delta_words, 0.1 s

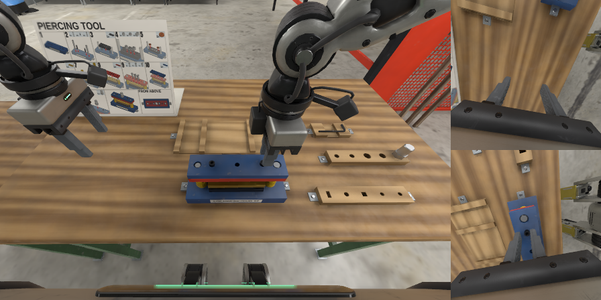R 87 280 205, 0 100 -2, 2 -2 -100, 19. L -290 272 244, 0 100 0, 0 0 -100, 62. Base. Head 0 52. Camera 1285, 0 79 62, 100 0 0

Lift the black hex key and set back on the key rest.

R right 7 up 1 away 4 tipnear 1 ccw 9 L away 1 tipaway 0
